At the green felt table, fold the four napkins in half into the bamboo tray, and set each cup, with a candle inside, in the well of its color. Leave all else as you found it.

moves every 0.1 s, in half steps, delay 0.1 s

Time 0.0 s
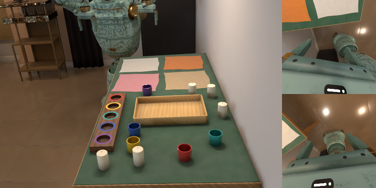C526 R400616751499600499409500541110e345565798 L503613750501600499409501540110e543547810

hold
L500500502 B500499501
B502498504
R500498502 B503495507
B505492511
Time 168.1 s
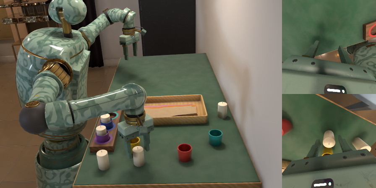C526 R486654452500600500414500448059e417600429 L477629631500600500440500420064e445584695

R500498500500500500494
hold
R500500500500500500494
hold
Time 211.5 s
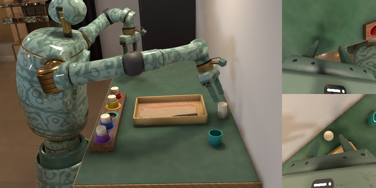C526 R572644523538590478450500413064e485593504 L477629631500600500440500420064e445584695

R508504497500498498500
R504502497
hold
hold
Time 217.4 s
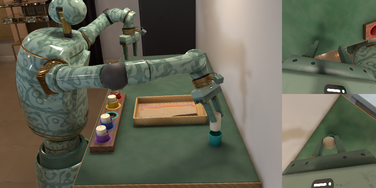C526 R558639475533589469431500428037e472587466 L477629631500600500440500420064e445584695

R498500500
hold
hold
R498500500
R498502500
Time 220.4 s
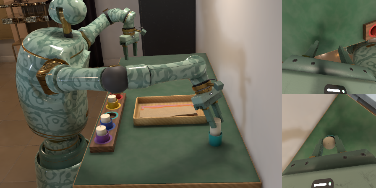C526 R558644474533589469431500428037e472590465 L477629631500600500440500420064e445584695

R498514500
R498520500
R498522500
R500520500
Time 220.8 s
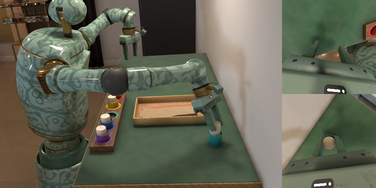C526 R558648474533589469431500428037e472591465 L477629631500600500440500420064e445584695

R500514498
R498510500
R498506500
hold
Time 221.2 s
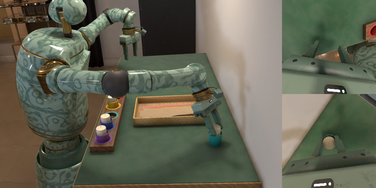C526 R558652474533589469431500428037e473593465 L477629631500600500440500420064e445584695

hold
hold
R498500500500500500527
hold
hold
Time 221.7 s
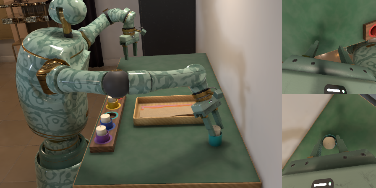C526 R558652474533589469431500428060e473594465 L477629631500600500440500420064e445584695

hold
R500500500500502502500
R498504500505504503500
R498510502509508509500
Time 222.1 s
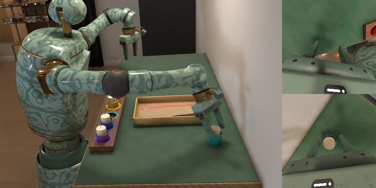C526 R558653474532590469430500429064e473594465 L477629631500600500440500420064e445584695

R498518500514514514500
R496522503516516516500
R497522505518516516500
R496518503516514512500
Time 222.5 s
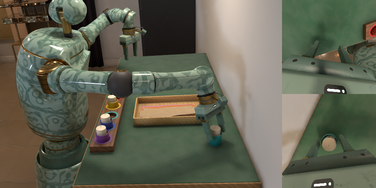C526 R557657475519595477423500436064e476596470 L477629631500600500440500420064e445584695

R498512502511510509500
R498506502507506505500
hold
hold
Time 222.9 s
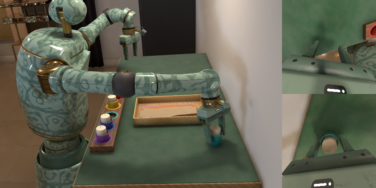C526 R557660475512598483419500441064e479599475 L477629631500600500440500420064e445584695

R500498500500500500494
hold
R498500500500500500494
hold
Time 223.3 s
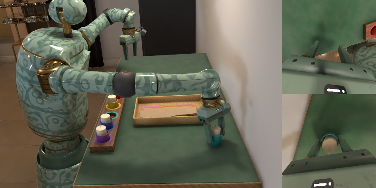C526 R557659475512598483419500441053e479599475 L477629631500600500440500420064e445584695

R498498498500500498494
hold
R500498500500500500494
hold
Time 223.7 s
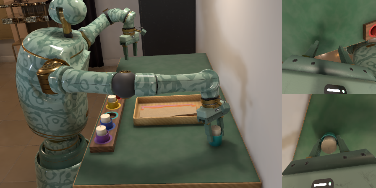C526 R557660475513598483419500441049e478599474 L477629631500600500440500420064e445584695

hold
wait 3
R498492500
R498486500
R498474500
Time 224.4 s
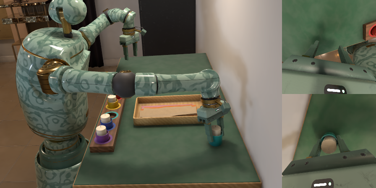C526 R557659475512598483419500441049e479599475 L477629631500600500440500420064e445584695

R496464503
R489458508
R482454513500502500500
R472456518500504500500
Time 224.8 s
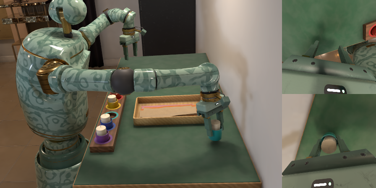C526 R556653476513598483419500441049e478595473 L477629631500600500440500420064e445584695

R470460520500504500500
R476470517
R484480512500502502500
hold
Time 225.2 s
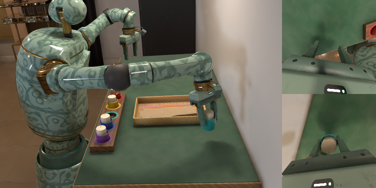C526 R551644480513598483418501443049e474589469 L477629631500600500440500420064e445584695

hold
hold
B496500500
B483500500
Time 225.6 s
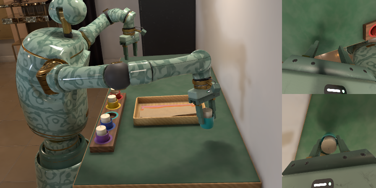C526 R550644481511598483417500444049e474588469 L477629631500600500440500420064e445584695

B468500500
B459500500
B459500500
B467500500
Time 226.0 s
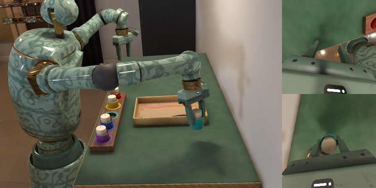C526 R538643481512598483417500444049e462588469 L465629631500600500440500420064e433584696

B482500500
hold
hold
hold
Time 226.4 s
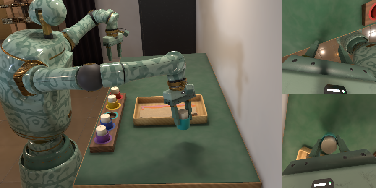C526 R528643481512598483417500444049e453588469 L456629631500600500440500420064e423584696

hold
R496494501
hold
hold
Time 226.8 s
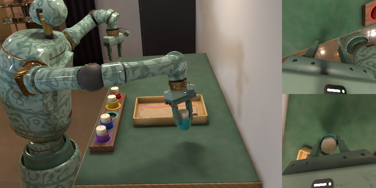C526 R529643481512598483417500444049e453588469 L456629631500600500440500420064e424584696

hold
R493496505
R487492510500502500500
R476488519500504500500
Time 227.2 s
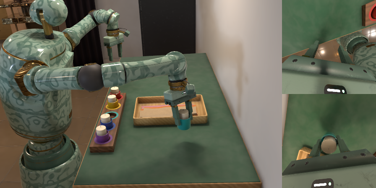C526 R528643481512598483417500444049e453588469 L456629631500600500440500420064e424584696

R468486529500506500500
R456482536500506500500
R447478543500508502500
R442478548500510502500
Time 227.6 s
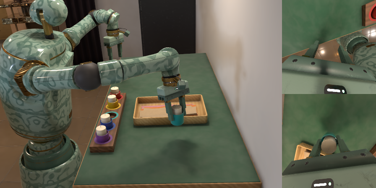C526 R522641487511598482415500447049e450585465 L456629631500600500440500420064e424584696

R440480551500510500500
R438484551500510500500
R436488551500512502500
R434494551500514502500
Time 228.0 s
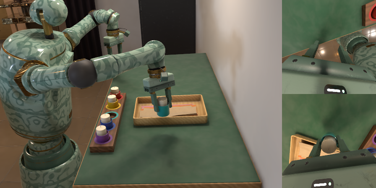C526 R509637498510598481411500454049e447582462 L456629631500600500440500420064e424584696

R434496549500514502500
R432498550502512502500
R430500552502512500500
R432502550500514500500
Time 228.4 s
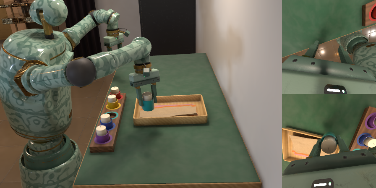C526 R495636509508598481407500463049e446580462 L456629631500600500440500420064e424584696

R432500550500514502500
R432502548500514502500
R433504543500512502500
R434508535500510502500
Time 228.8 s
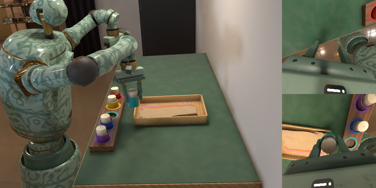C526 R480637520506598480404500473049e448580464 L456629631500600500440500420064e424584696

R435510529500508500500
R438514523500506500500
R442518516500504502500e511526505
R447520511e508524503
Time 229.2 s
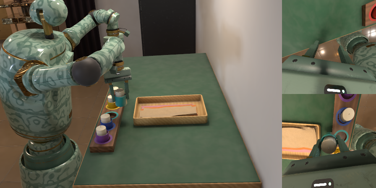C526 R466640526505598479402501479049e450582466 L456629631500600500440500420064e424584696

R457522508500502500500e506518503
R467524507500502500500
R474526504
R484524502
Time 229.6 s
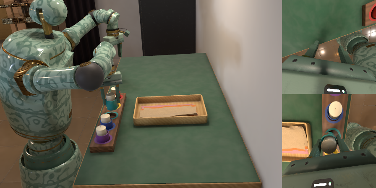C526 R456645528504598479402500480049e452587467 L456629631500600500440500420064e424584696

R490518501
R492512501
R494506499
R498502498
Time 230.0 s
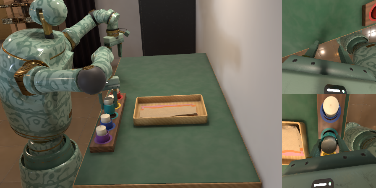C526 R454650529504598479402500480049e452590468 L456629631500600500440500420064e424584696

hold
hold
R500500500
R500504500
R500506498
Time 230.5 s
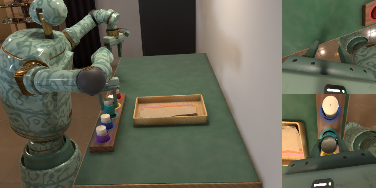C526 R454650528504598479402500480049e452591467 L456629631500600500440500420064e424584696

R500508498
R500508498
R500508498
R498506500
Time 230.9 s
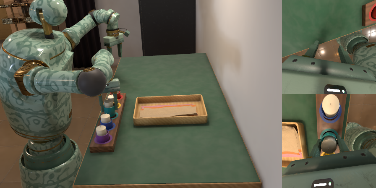C526 R454652528504598479402500480049e452592467 L456629631500600500440500420064e424584696

R498506500
R498504500
R500502500
hold
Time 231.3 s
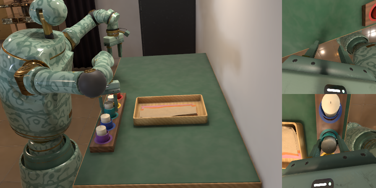C526 R454654528504598479402500480049e453593467 L456629631500600500440500420064e424584696

hold
hold
R498500500
R498502500
R498504500
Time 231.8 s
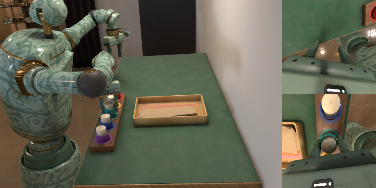C526 R454654528504598479402500480049e453593467 L456629631500600500440500420064e424584696

R500506500
R500506500
R498506500
R498504500
